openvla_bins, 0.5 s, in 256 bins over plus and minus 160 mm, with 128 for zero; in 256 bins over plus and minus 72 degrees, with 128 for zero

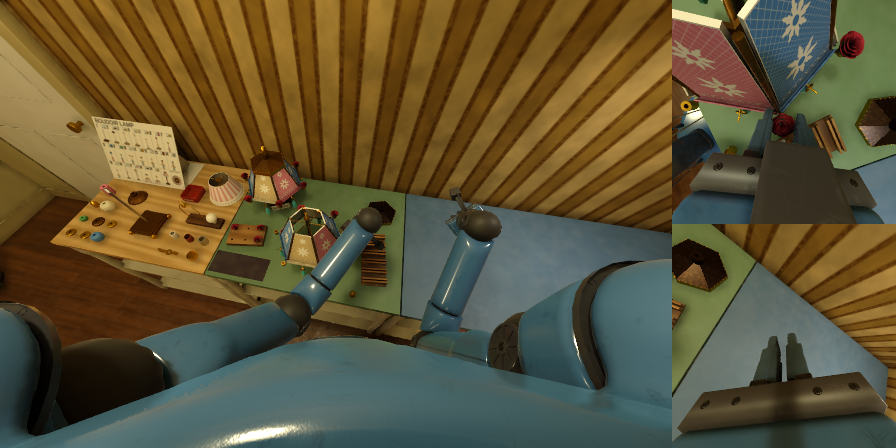R 402 -23 737, 28 -13 95, 75 -59 -30, 13. L 36 61 837, -25 32 91, 66 -64 40, 32. Base. Camera 884, 0 -54 -84

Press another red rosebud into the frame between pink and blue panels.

128 128 128 128 128 128 35 128 133 136 128 128 128 60 128 128 128
